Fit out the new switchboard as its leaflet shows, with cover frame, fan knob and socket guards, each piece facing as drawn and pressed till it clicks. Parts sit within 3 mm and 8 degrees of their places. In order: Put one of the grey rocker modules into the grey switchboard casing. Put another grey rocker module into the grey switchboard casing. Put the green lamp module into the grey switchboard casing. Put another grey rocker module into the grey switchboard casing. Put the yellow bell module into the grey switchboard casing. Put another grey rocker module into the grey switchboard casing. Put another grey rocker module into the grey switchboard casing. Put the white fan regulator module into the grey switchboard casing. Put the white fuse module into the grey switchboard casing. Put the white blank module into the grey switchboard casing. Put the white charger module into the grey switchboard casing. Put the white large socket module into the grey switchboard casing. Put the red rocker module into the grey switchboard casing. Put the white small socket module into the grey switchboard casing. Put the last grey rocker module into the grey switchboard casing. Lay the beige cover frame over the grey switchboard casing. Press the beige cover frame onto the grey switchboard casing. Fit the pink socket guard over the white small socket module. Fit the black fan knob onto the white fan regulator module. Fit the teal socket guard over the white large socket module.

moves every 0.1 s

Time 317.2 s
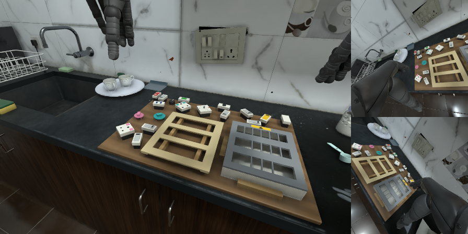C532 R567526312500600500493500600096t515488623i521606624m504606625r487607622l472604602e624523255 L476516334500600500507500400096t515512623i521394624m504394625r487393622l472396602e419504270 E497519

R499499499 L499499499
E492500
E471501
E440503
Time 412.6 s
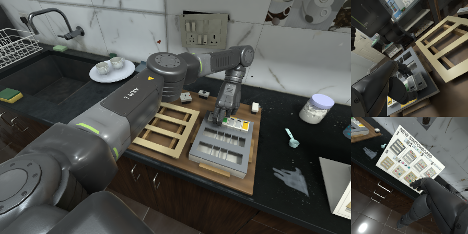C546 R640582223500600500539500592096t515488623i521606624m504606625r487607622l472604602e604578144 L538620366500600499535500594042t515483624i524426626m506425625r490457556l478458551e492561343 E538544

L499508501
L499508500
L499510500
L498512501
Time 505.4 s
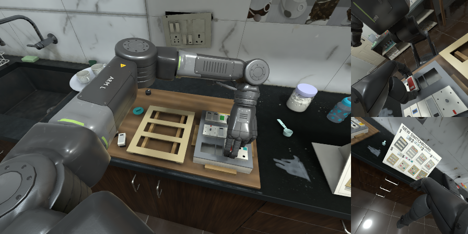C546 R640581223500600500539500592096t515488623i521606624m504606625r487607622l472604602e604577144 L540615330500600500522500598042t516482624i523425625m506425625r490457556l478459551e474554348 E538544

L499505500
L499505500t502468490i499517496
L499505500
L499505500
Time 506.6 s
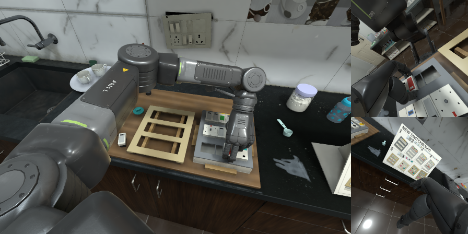C546 R640581223500600500539500592096t515488623i521606624m504606625r487607622l472604602e604577144 L540620330500600500522500598042t515482624i523425625m506425625r490457556l478459551e475558348 E538544

L499512501
L499512501t503468491m500516495
L499514501e501503499
L499517501
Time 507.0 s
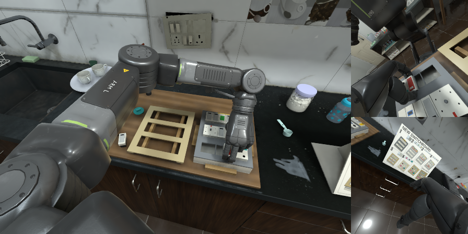C545 R640582223500600500539500592096t515488623i521606624m504606625r487607622l472604602e604578145 L540621331501600500522500598042t515482624i523426625m506426624r490457556l478459551e475559349 E538544

L500500502
L499500502
hold
hold
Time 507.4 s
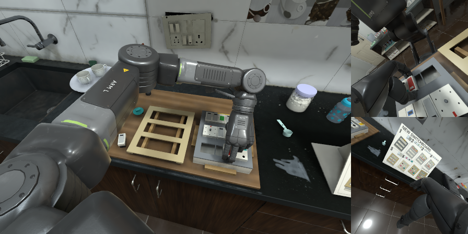C546 R640582223500600500539500592096t515488623i521606624m504606625r487607622l472604602e604578144 L540621330500600500522500598042t515482624i523425625m506425625r490457556l478459551e475558348 E538544

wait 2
L499500501t502480496i499510498m500510497
L499499501t500497500i500502500m500502500
Lt500501500i500499500m500499500
Lt500501500i500498500m500499500
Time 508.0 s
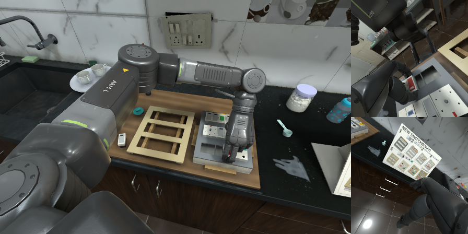C546 R640582223500600500539500592096t515488623i521606624m504606625r487607622l472604602e604578144 L540621330500600500522500598046t515484624i523424625m506424625r490457556l478459551e475558348 E538544

Lt500501500i500498500m500498500
L499498501t500502500i500498500m500498500
L499494501t500507500i500494500m500493500r500501502l500501501
L498489501t500505500i500494500m500494500r500501504l500501503
L494487501500498500500i500496500m500497500r501503505l501502506
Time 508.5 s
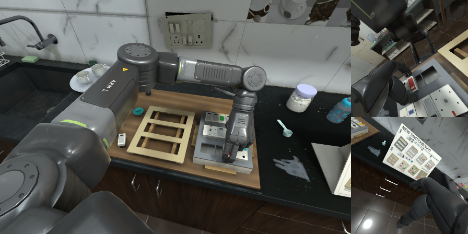C546 R640582223500600500539500592096t515488623i521606624m504606625r487607622l472604602e604577144 L540619330500600500522500598057t515489624i523418625m506417625r490458558l478459552e474557348 E538544

L488487503500497500500i500499500r500501506l500500504
L475492506500494500500l500500502
L463497510500491500500t500499500r500499503l500500502
L450500513500487500500r500500502
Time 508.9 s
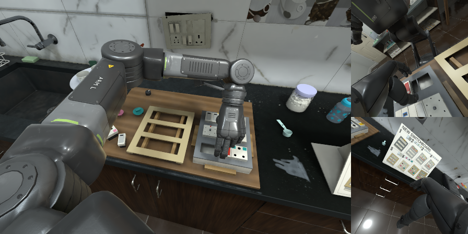C546 R640582223500600500539500592096t515488623i521606624m504606625r487607622l472604602e603578144 L531615332500600500514500599058t515490624i523417625m506417625r490459564l478460556e463556349 E538544

L442500515500485500500r500500502e432498498
L438500516499484500500l500500502e429497492
L436499516499484500500r500500501e428498485
L437499516500484500500l501500501e431500479
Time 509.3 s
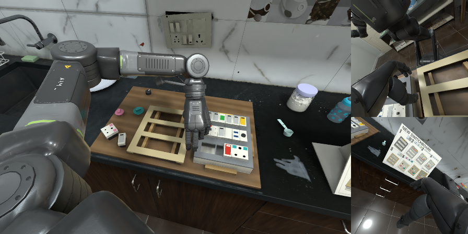C546 R640581223500600500539500592096t515488623i521606624m504606625r487607622l472604602e604577144 L506615338500600500491500600057t515489624i523417625m506417625r490459566l478460559e435555345 E538544

L437500516500484500500e436502474
L437501517499484501500e440502470
L437499517500484501500l500501501
L437500517500484501500
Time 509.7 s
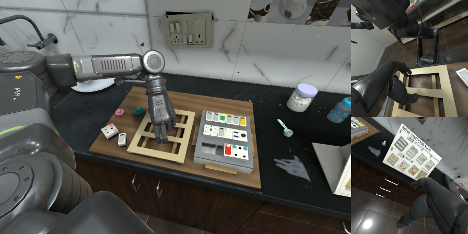C546 R640581223500600500539500592096t515488623i521606624m504606625r487607622l472604602e604577144 L481615344501600500469500595057t515489624i523417625m506417625r490460566l479461559e411555333 E538544

L437500517500484500500
L438500517500484500500
L438500517500484501500
L440501516500485501500
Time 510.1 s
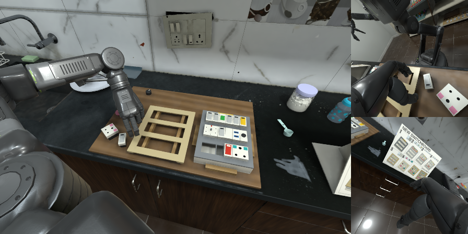C546 R641581223500600500539500592096t515488623i521606624m504606625r487607622l472604602e605577144 L455615350501600500448500585057t515489624i523417625m506417625r490460566l478461560e395557317 E538544

L446503514500486501500
L458508511499489501500
L470512509500492501500
L484512506500496501500
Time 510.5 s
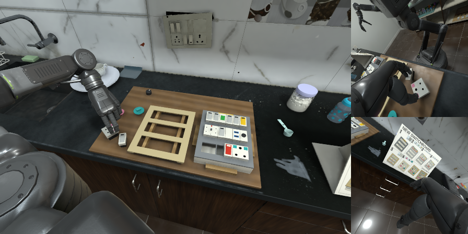C546 R641581223500600500539500592096t515488623i521606624m504606625r487607622l472604602e605577144 L436618354501600500434501575057t515489624i523417625m506417625r490460566l478461560e390557309 E538544

L493509503
L499505502500499500500
hold
L501500500
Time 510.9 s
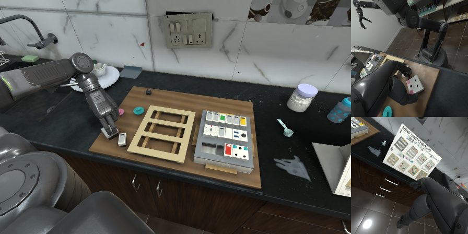C546 R641581223500600500539500592096t515488623i521606624m504606625r487607622l472604602e605577144 L434621355501600500433500574057t515489624i523417625m506417625r490460566l478461560e389557309 E538544

hold
hold
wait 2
L503500501
hold
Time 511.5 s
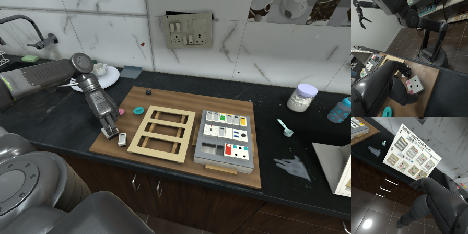C546 R641581223500600500539500592096t515488623i521606624m504606625r487607622l472604602e605577144 L434621355501600500433500574057t515489624i523417625m506417625r490460566l478461560e389557309 E538544

hold
hold
L501501501500501500500t500502500i500498500m500498500
L501504501500501501500
L501508501
